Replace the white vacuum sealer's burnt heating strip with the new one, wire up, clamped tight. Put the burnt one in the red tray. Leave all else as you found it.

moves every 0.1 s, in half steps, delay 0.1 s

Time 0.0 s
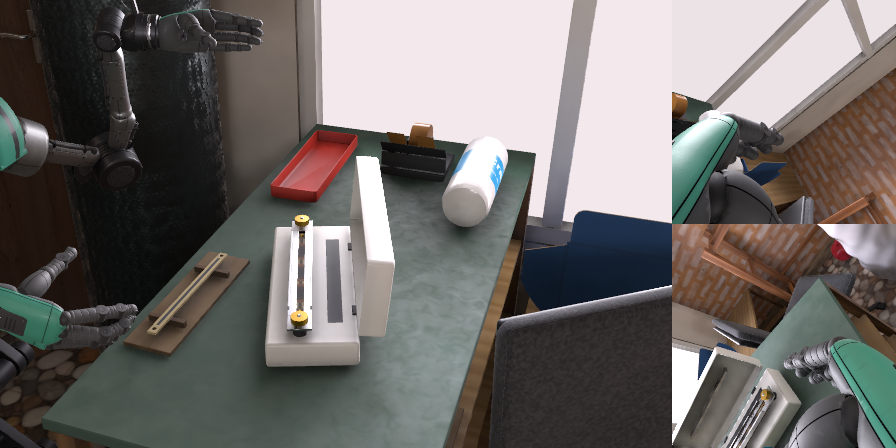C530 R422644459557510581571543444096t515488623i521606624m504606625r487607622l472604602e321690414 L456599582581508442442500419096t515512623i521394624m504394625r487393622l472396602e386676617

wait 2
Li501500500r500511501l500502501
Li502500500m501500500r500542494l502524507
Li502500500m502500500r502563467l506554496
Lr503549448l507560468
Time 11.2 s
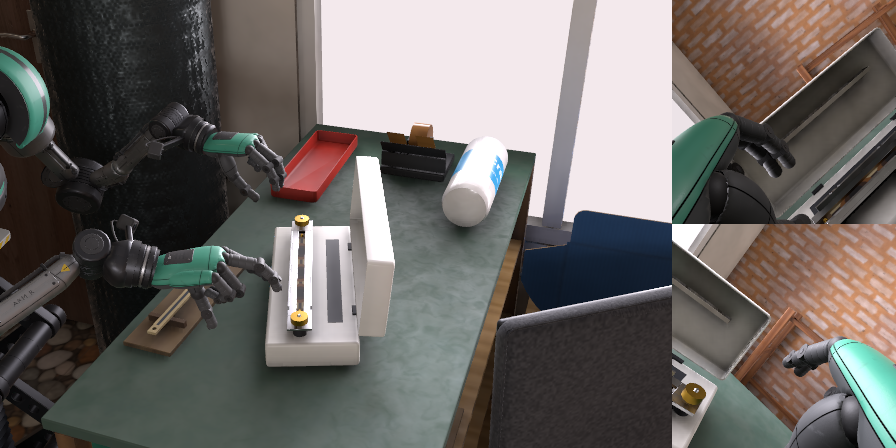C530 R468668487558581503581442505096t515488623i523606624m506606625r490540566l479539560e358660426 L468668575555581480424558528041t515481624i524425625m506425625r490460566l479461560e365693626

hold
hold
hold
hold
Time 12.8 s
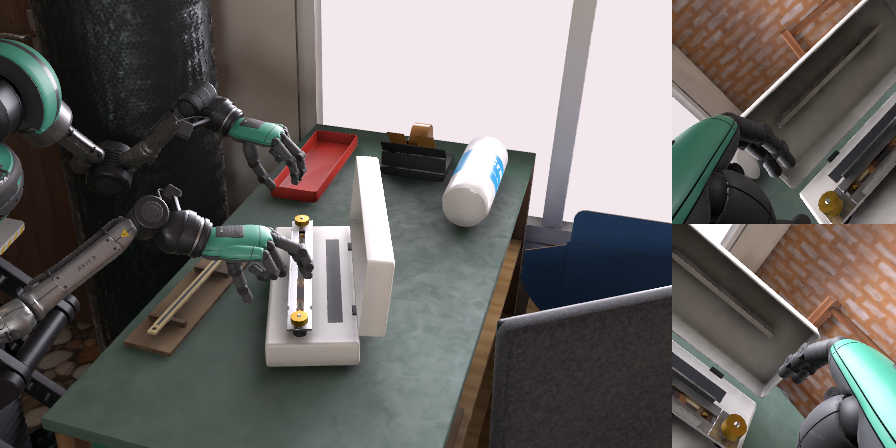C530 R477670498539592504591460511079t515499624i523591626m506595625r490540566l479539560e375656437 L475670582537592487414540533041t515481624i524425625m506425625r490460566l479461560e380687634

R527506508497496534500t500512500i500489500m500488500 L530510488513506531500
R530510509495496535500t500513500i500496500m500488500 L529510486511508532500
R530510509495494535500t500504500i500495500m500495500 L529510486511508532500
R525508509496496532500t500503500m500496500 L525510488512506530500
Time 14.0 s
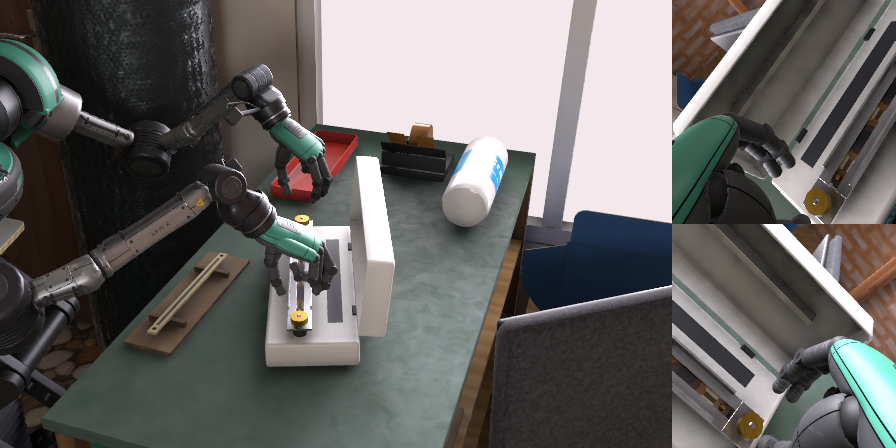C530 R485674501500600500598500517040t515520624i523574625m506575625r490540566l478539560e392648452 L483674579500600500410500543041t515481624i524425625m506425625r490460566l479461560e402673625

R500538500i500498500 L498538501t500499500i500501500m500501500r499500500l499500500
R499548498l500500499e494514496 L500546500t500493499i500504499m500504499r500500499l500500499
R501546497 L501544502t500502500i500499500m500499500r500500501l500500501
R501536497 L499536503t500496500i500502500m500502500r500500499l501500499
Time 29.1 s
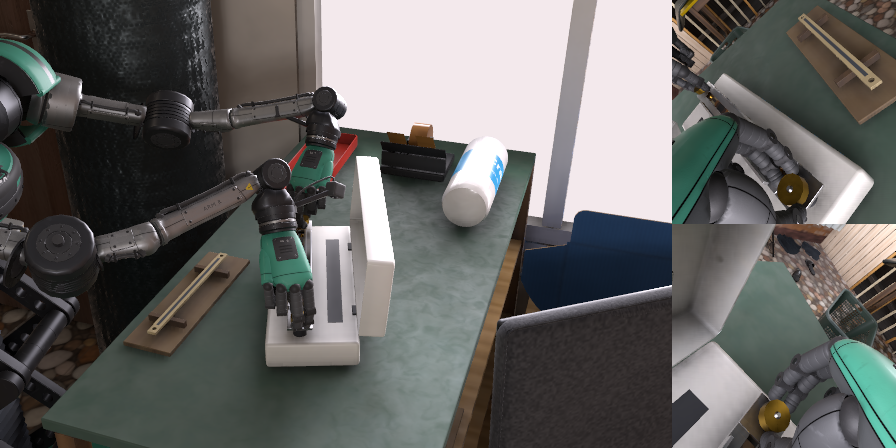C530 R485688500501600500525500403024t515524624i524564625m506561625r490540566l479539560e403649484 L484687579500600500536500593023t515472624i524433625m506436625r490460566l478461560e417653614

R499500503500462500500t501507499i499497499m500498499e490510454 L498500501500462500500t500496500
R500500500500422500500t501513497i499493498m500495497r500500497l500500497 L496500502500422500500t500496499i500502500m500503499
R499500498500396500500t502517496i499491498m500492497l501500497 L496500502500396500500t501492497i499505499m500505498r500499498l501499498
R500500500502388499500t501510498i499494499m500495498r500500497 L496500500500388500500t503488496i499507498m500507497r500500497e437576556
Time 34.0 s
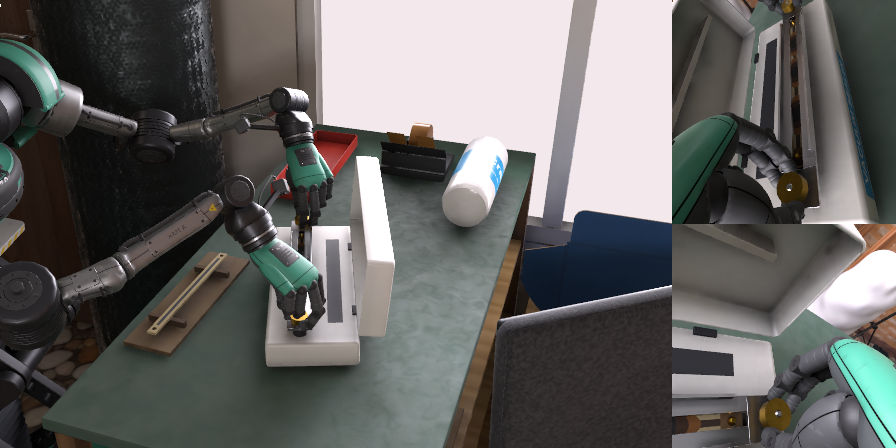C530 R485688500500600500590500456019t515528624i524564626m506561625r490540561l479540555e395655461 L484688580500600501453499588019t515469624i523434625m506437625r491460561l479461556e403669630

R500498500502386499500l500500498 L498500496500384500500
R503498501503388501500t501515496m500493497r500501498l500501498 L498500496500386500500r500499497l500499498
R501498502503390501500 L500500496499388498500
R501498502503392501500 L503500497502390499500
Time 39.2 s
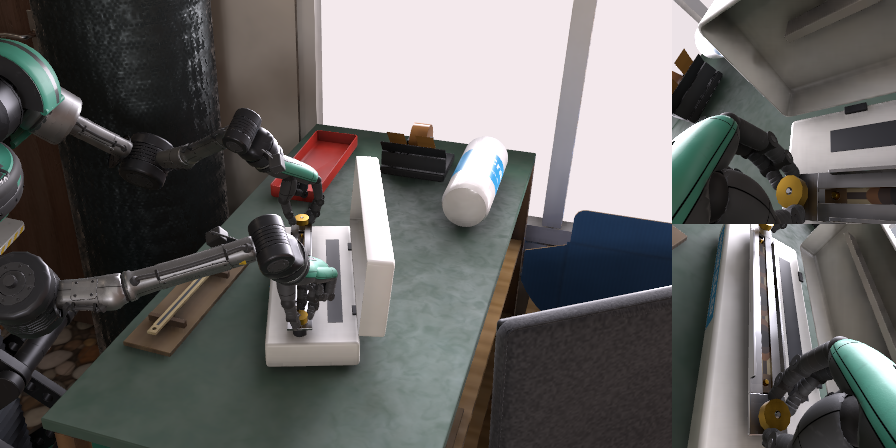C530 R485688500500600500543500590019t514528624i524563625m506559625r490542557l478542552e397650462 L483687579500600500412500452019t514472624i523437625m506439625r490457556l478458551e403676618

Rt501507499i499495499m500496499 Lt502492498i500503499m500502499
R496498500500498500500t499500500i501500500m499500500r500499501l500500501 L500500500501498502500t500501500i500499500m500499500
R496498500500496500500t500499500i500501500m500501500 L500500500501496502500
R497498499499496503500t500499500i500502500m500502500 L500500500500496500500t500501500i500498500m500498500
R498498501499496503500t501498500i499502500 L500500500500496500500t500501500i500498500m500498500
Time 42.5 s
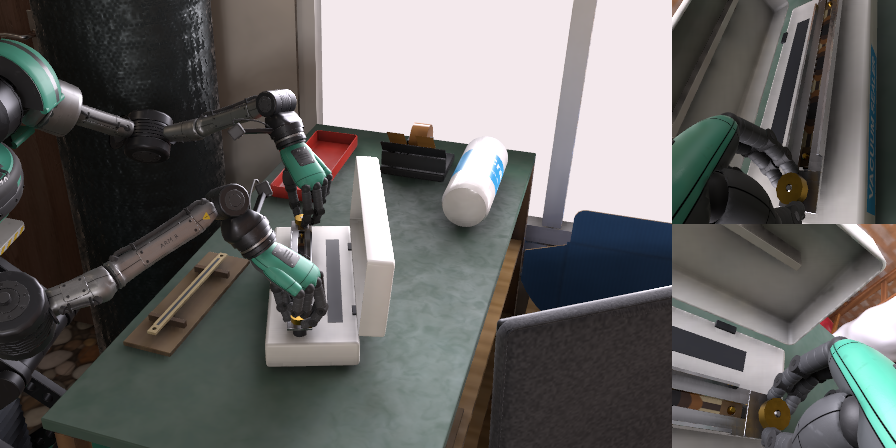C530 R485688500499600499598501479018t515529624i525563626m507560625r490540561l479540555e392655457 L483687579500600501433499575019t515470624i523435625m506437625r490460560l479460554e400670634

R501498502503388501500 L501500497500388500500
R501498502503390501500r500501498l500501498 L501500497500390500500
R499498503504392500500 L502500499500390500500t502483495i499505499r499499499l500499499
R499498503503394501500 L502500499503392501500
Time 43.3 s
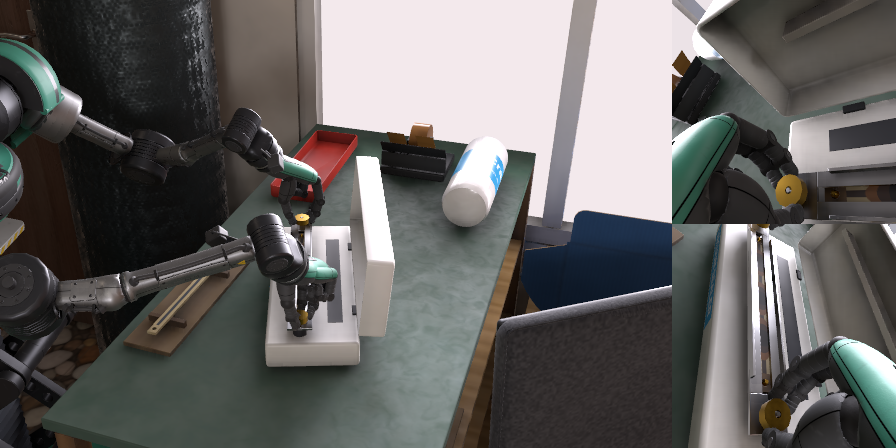C530 R485688500500600500544500590019t515528624i524563626m507560625r490541557l478541551e397650462 L483687579501600500412500453019t513471624i523436625m506438625r490458557l478458551e403675620

R497498499500500500500t503515496i499489496m499494497 Lt504485496i500504499m500505498r500499499
Rt501507499i500495499m500497499 L502500499501500502500t502493498i500502499m500502499
R496496500499498503500t500499500i499500500m501500500r500499500 L502500499501498502500t500501500i500499500m500499500r500501500
R496496500499496503500t500499500i499501500m501501500 L502500499501496502500r500501501
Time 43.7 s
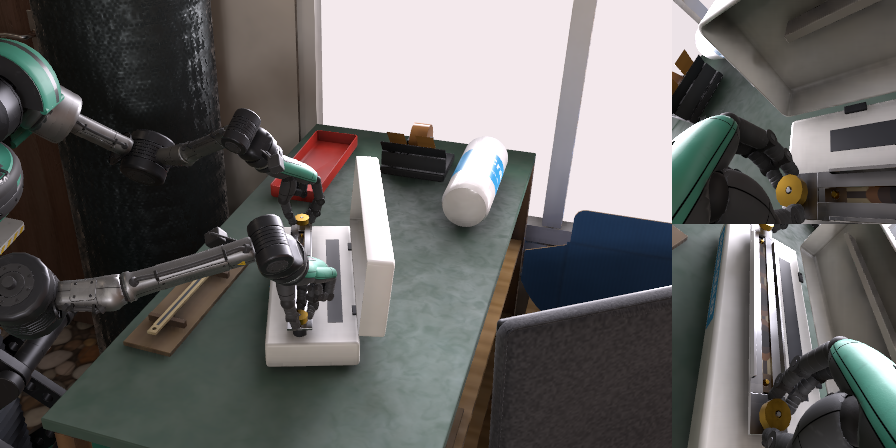C530 R485688500501600500543499590019t514528624i524563626m506560625r490542556l478541551e397650461 L483687579501600500412501452019t513472624i523436625m506438625r490457556l478458551e403675619

Rt500498500i499501500m500501500 L500500500501496502500t500501500i500498500m500498500
R498498501500496500500t500498500i500502500m500501500 L500500500500496500500t501501500i500497500m500497500
Rt500496499i500503499m500503499 L500498500500496500500t501503500i500496500m500496500
R500498500499528503500t501494500i500508499m500510499r500499502l500499504 L500498500500528500500t502505500i500495501m500493500r500500503l500500503
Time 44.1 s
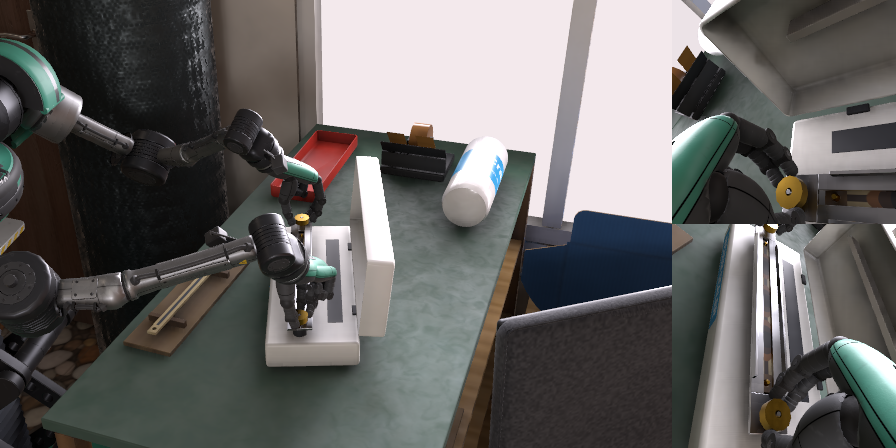C530 R485687500501600500541500591024t514526624i523566626m507563626r490541556l478541551e397649462 L484687579500600500414500450025t513475624i523434625m506436625r490458556l478458551e403675619

R499500498499572503500t501497500i500506499m499511499r500499506l500499503 L500498500500572500500r500501504l500501504
R497500499500602500500i500503500m500506500r500499505l501498506 L499498503500602500500t501501500r500501507l501503506
R496498502499608498500m500501500l501499504 L497496503498610501500i500499500m500498500l500501503
R498498501500610500500m500498500r500500502l501499504 L499496503498612501500r500500504
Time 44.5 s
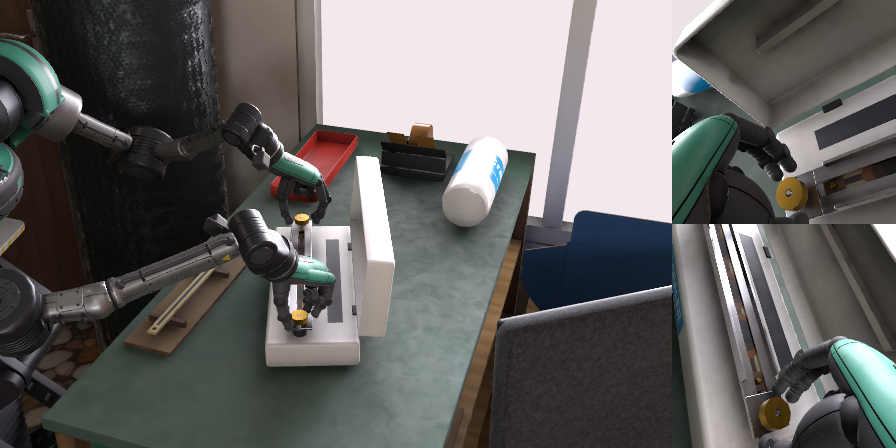C530 R485687500500600499574501568037t515522624i523573625m506574625r490540561l478540555e392653454 L484687579500600501401500488035t514479624i523429626m506429625r490459561l478459555e400675626

R500500500500614500500r500500502 L501498502497616499500l500500502
R500500500500618500500r500500502 L503498501497618499500r500500502
R499498503500620500500r500500502 L503498501497618499500
R499498503500620500500r500500502 L502498499496620500500
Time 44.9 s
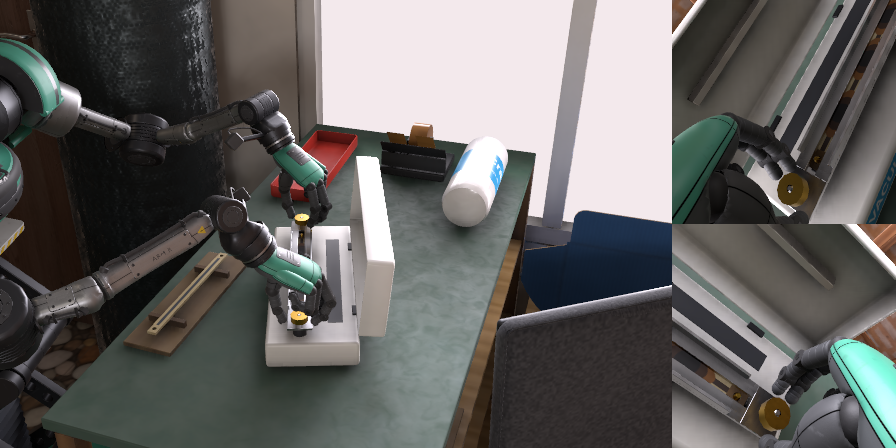C530 R485687500500600500599500485036t515522624i523572626m506572625r490540564l479539559e393655457 L484687580500600501429499570035t514478624i523429625m506428625r490460566l478460558e401669634

R500500500498620501500 L501498497496620500500l501500501
R500500500498618501500t500504500i501495500m500496500 L501498497498618501500t501495500i500505500m500504500l501501501
R498500501496614502500e542468613 L502498499499614498500
R496500500497598503500t500504500i500494500m500496500 L500498500497596499500t500495500i500505500m500504500
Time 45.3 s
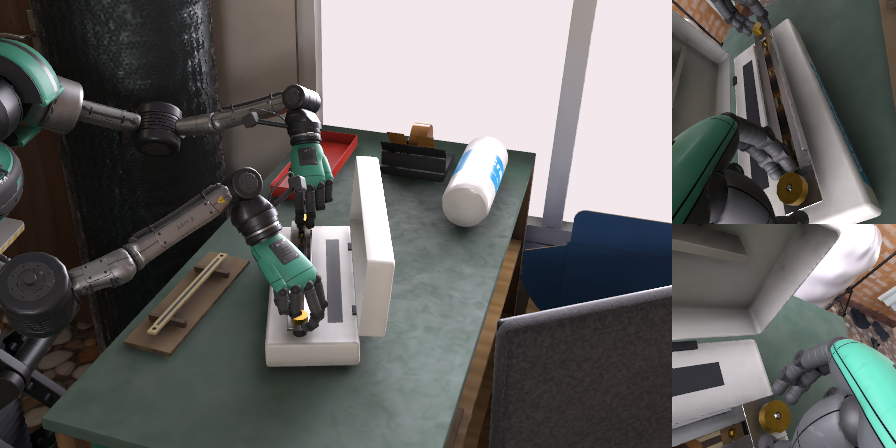C530 R485687500501600501564500423034t515523624i524571626m506571625r490540566l479539559e399654471 L484687579500600500494500600033t515477624i523430625m506429625r490460566l479460559e410661626

R494500500499558503500t500504500i500494500m500496500 L498500501498554501500t500496500i500501500m500504500
R494500502499518503500t500499500i500494500m500496500 Lt500496500m500504500
R497500499498498501500i500494500m500496500 L498500501502498499500t500496500m500504500
R498500501500494500500i500499499m500496500 L500500500502494499500t500496500m500502500
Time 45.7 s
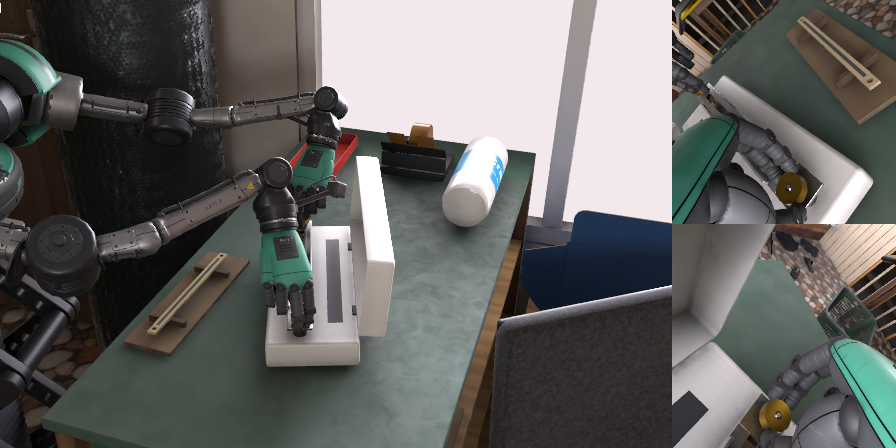C530 R484687500500600500524500403024t515525624i524563626m506565625r490540566l479539559e403649485 L484687579500600499537501593022t515471624i523432626m506435625r490460566l479461559e417652616

R498502501500494500500m500496500 L501500502500494500500t500496499i500503499
R499500503500482500500m500496500 L500500500500482500500t501491497i500506498m500504498r500500497l500499498
R500498500500446500500m500496500 L498500501500446500500t502486495i499508498m500507497
R500498500503412501500t501506499i499497499m500499499r500501500 L496500502502410499500t501489497i499506499m500505498r500500497l501500497
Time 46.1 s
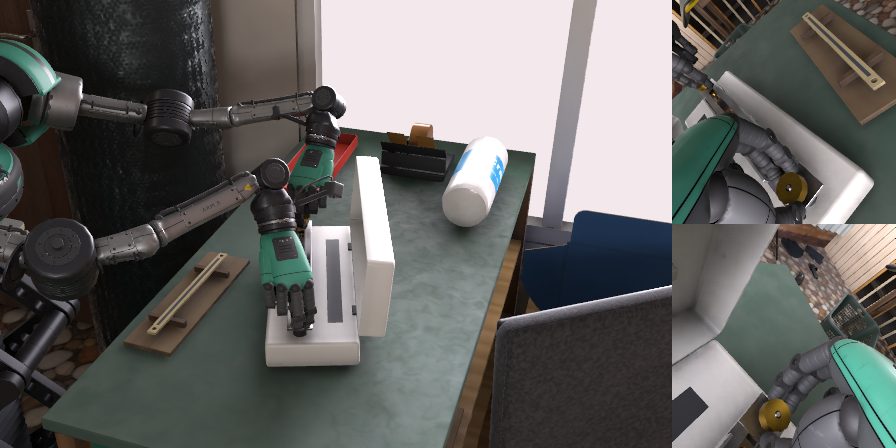C530 R484688500500600500530500405024t515524624i524564625m506561625r490540566l479539559e403650483 L484687579500600500532500595020t515470624i524434625m506435625r490460565l479461559e416653617

R498500501503392501500t501512498i499494499m500496498r500501498l500501498e463522394 L496498502500392500500i499506499r500500497l501500498
R500498500502388499500t501518496i498491498m500494497r500500497l501500497 L496498500500388500500t502488496i499507498m500505498r500500497l500500498
R500498500502386499500t500510498i499493498m500496498r500500497l501500497 L497500499500386500500t503486496i499507498m500506498r500500497l500500498
R501500502502386499500t500510497i498491497m500494497r500500497l501500498 L497500499500386500500t504484495i499508498m500507497r500500497l500500498
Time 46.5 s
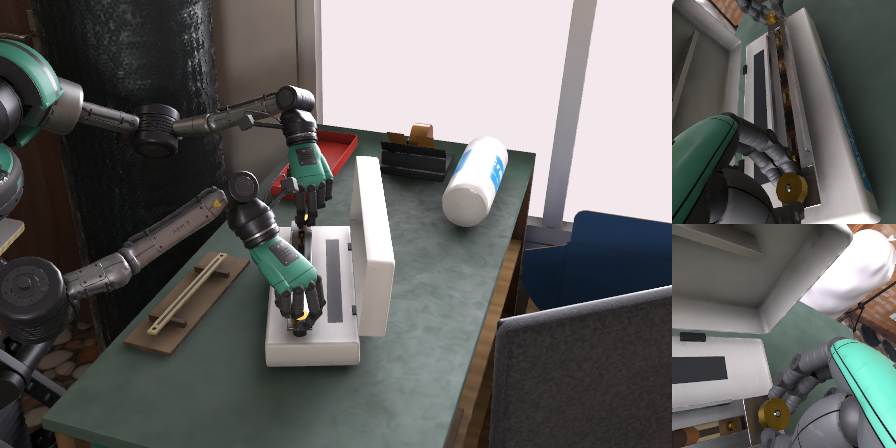C530 R485687500500600500584500446020t515528624i524564626m506560625r490540564l479539558e396655463 L484687579500600501464499593019t514469624i524434625m506436625r490460561l479460556e404666631

R501500502502386499500t501512497r500500497l500500498e470496448 L499500498500386500500l500499498
R501498502502388499500t501513496i498490497m500493497r500500497l500500498 L499500498500388500500r500499497l500499498
R500498500503390501500r500500497l500500498 L501500497502388499500m499506498l500499498
R501500502503390501500r500501497l500501498 L501500497502390499500
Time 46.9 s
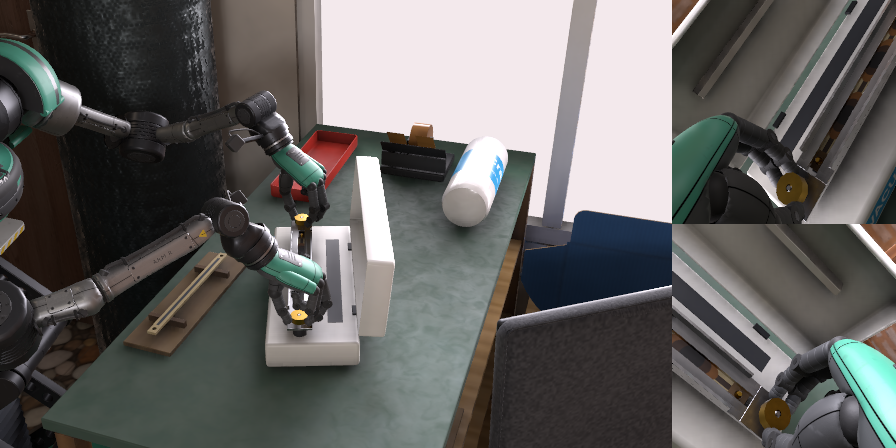C530 R485687500500600499595500532020t515528624i524564625m506560625r490540560l479539554e390654452 L483687579499600500405500530019t514470624i524435625m507437624r490459558l479459552e398672634

R499498503503392501500i499489497m499492497l500501498 L503500497502390499500r499499499l500499499
R499498503502396499500 L504500498502396499500
R499498503502430499500r499501499l500501499 L504500498503428501500
R498498501503468501500 L502500499503468501500t505482495i499505499m500504499r500498499
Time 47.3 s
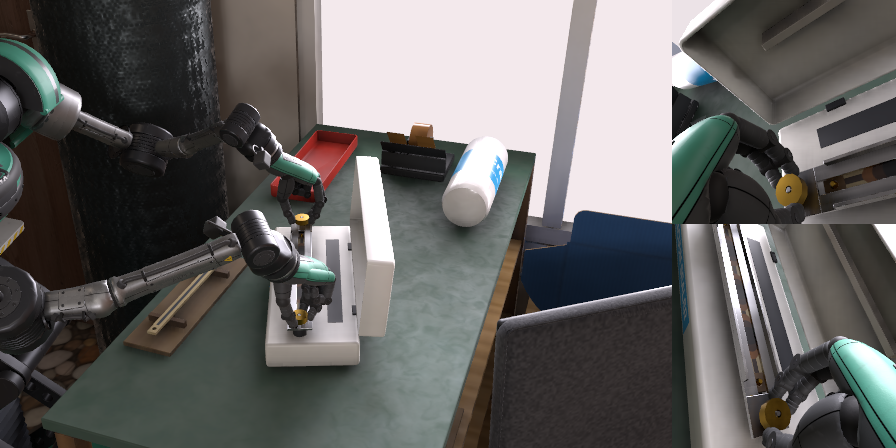C530 R485687500500600499556500583019t514528624i524564625m506560625r490541558l479540552e395651458 L483687579500600499406500465019t514471624i524436625m506438624r490458557l478458551e402674624

Rt502511498i498492498m500495498r500501499l500501499 L502500499
Rt502513497i498491497m500494497r500501499
Rt502511497i499492497m500495497 Lt505486496m500504498
R498498501498500501500t501504499i500497499m500498499 Lt502495499i500502500m500501500
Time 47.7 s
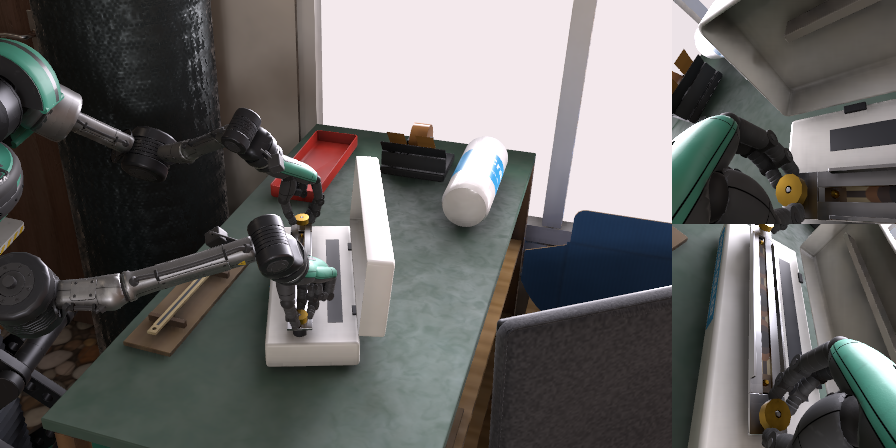C530 R485687500501600501543499590019t514528624i524564625m505560625r490542556l478542551e397650462 L483687579500600500412500452019t514471624i524436625m506437625r490457556l478458551e403674621

R496498502498498501500t500499500i501500500m500500501r500499501l500500501 L503500501500496500500t500501500i500499500m500499500
R496498500499496503500t500499500i500501500m500501500 Lt500501500
R497498499501496502500t500498500i500502500m500502500 L500500500501496502500t500501500i500498500m500498500
R498498501501496502500t500498500i499502500m500502499 L500498500501494502500t501501500i500497500m500497500
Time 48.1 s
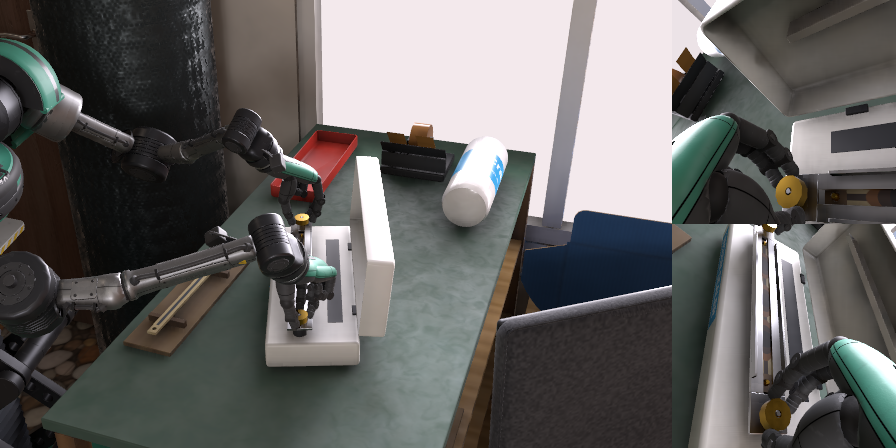C530 R485687500500600500541500591023t514527624i525566626m505562626r490541557l478542552e397650462 L483687579501600499413500451023t513474624i524435625m506437625r490457556l478458551e403674620

R498498501500500500500t500495500i499505500m500505499r500500501l500499501 L500498500501500502500t501504500i500494500m500494500r500501501l500500501
R498498501498536501500i499505500m501510499r500500502l501498503 L500498500500536500500t502505500m500494500r500500503l501502503
R499500498498580501500t501498500m501509500r500501504l500499502 L501498502500580500500i500496500r500501504l500501503
R497500499500606500500m501504501r500500504l501498503 L499498503500604500500t501501500m501497501r500503505l501502505
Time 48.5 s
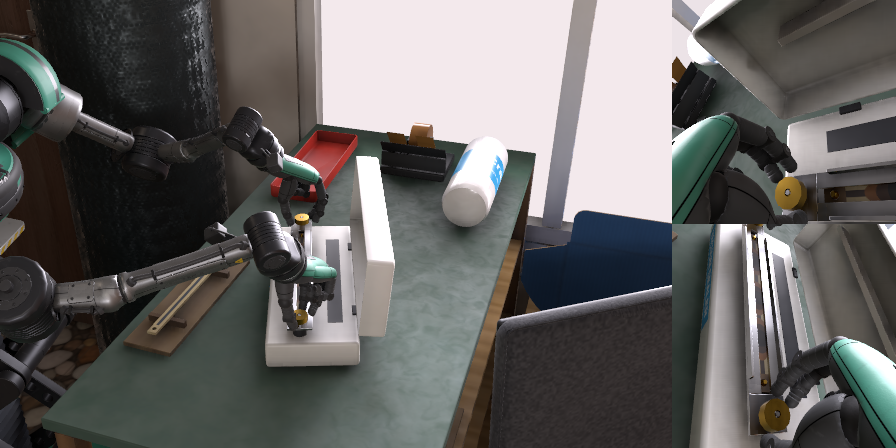C530 R485687500500600499555501584034t514522624i524571625m506570625r490541559l478540554e396650460 L484687579500600500407500464033t514478624i524429625m506430625r490457558l478459553e403674621

R498498501500610500500l501498503 L497498503499608498500r500502506l500501503
R498498501500610500500r500500502 L499498503497610499500l500500503
R501500502500614500500r500500502l500500502 L501498502498614501500r500500502l500500502
R500500500500618500500r500500502 L503498501498618501500r500500502
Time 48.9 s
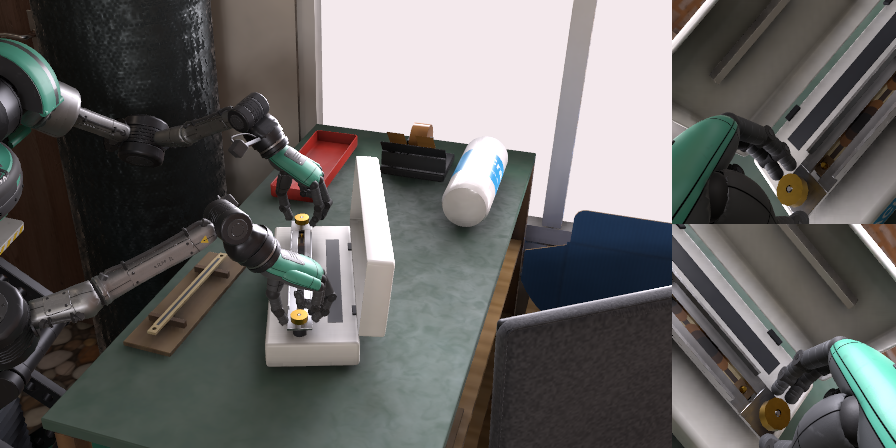C530 R485687500500600500598500522035t515522624i524572626m506572626r490541563l479538557e390654452 L483687579499600501408499538035t515478624i524428625m507428626r490460564l478460557e398672634

R498500501500620500500r500500502l500500501 L503498501497620499500l501500501
R498500501498620501500l500500501 L503498501497620499500l501500501
R498500501498620501500i500499500m500499500r500499502l500501502 L502498499497618499500t500499500m500501500
R498498501498618501500t500504501i500495500m500494500 L501500497496614500500t500495500i500505500m500506500
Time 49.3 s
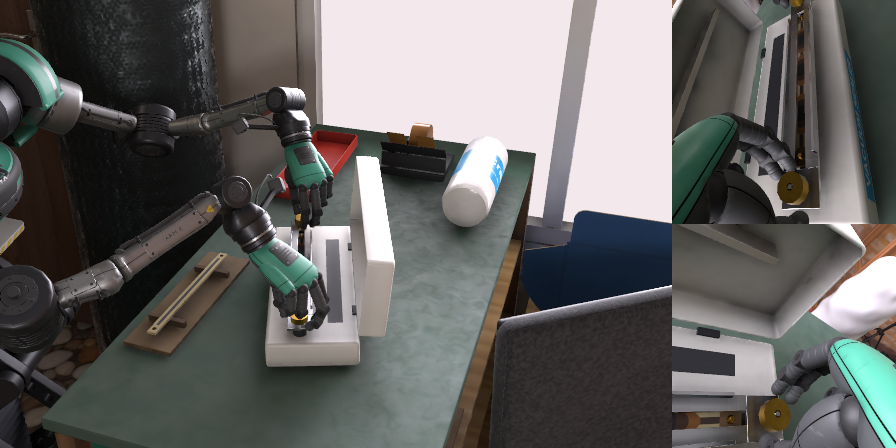C530 R485687500500600501582500442035t515522624i524572626m506572626r490541565l478538559e395655462 L484687580500600501467499594035t515478624i524428625m507428626r490460566l479461559e404666632

R498500501499614503500i500495500 L499500498497612499500
R496502502499590503500t500504500i500494500m500494500 L499500498500590500500t500495500i500505500m500506500
R494502502497548503500t500501500i500494500m500494500 L500498500500546500500t500496500i500505500m500506500
R496500500499512503500i500494500m500494500e505486513 L498500501500510500500t500496500i500505500m500506500
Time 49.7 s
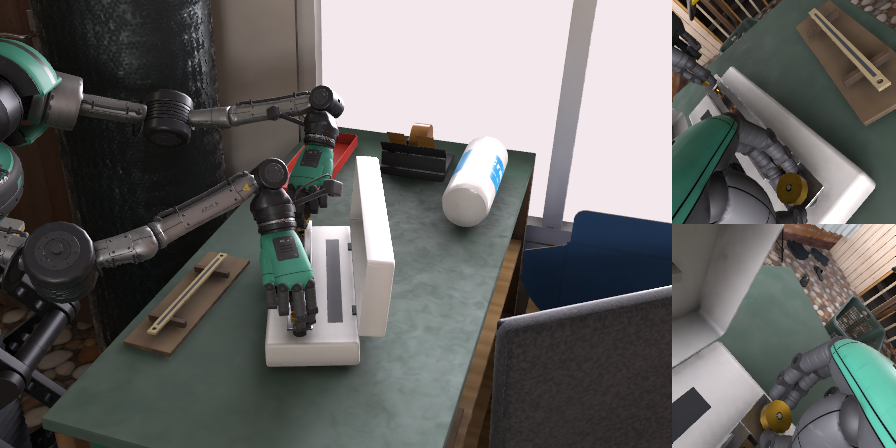C530 R485687500501600500524500403024t515526625i524565626m506564626r490540566l478539560e403650485 L484687579500600500535500594022t515472624i524434626m507436626r490460566l479461559e417652616

Ri500499500m500494500 L499500503500496500500t500496500i500499500m500500499
R498498501500494500500m500494499 L499500503502494499500t501497499i499502499m500503498
R499500503500494500500t500503499i500498499m500499499 L501500502502494499500t502490497i499505498m499506497r500500498l500500499
R499500503500476500500t500509498i499494499m500496498r500500499l501500499 L499500503500476500500t502485495i499510497m499510496r500500497l500500497
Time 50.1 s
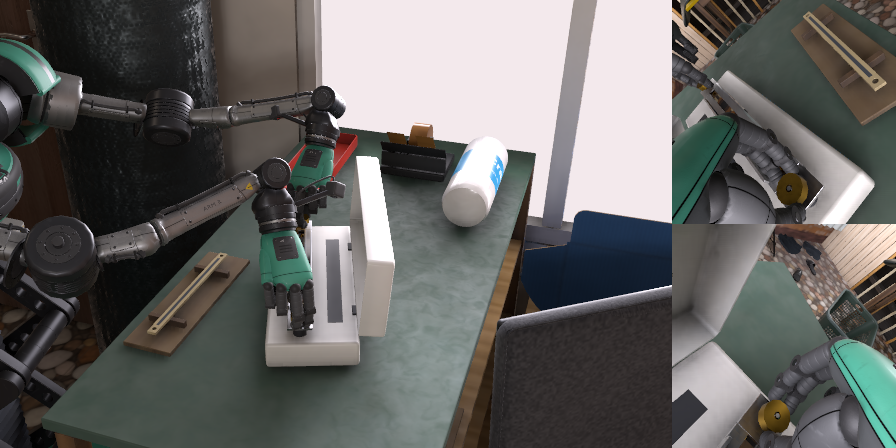C530 R484687500500600500526500403022t515525625i524564626m506560626r490540566l478539560e403649484 L484687579500600500533500594021t514471624i524434625m507436625r490460566l479461559e416652617

R498498501500440500500t501514497i499491498m500494497r500500497l501500497 L499500503500438500500t502484495r500500497
R498498501500408500500t501518495i498489497m499491496 L497500503500408500500m500509497r500500497l501500498
R498498501500394500500t501514496i499491497m499492497r500500497l501500497e462522397 L496500502500394500500i498509498r500500497l501499498
R500498500501392502500t501513497m500493497r500500497 L496500502500392500500r500500497l501499498
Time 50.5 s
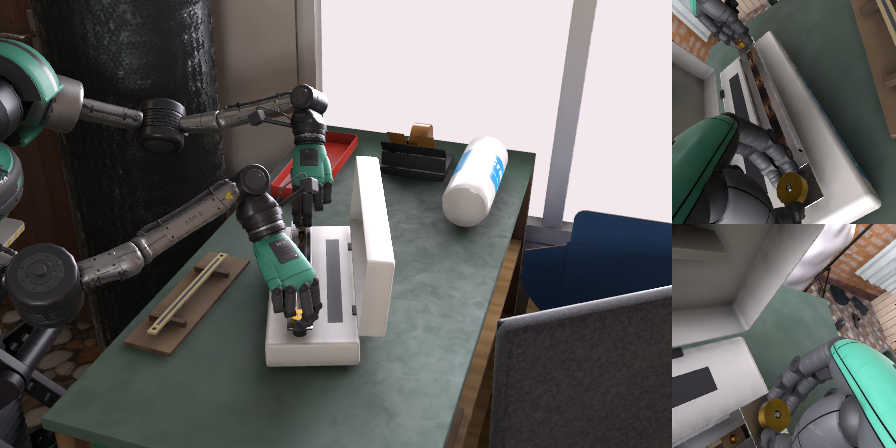C530 R485687500500600500566500425019t515528624i524563626m506559625r490540564l479539557e399654473 L484687579500600500488500599018t514469624i524435625m506437625r490460562l479460556e410660626

R500498500503394501500t501514496i498489497m500493497r500500497l500500498 L496500502500392500500r500500497l500500498
R500498500503394501500t501516496m500492497r500500497l500500498 L498500501500392500500r500499497l500500498
R501498502502392499500t501516495i498488496r500500497l500500498e471498445 L497500499500392500500
R501498502502392499500l500501498 L497500499502394499500r500499498l500499498
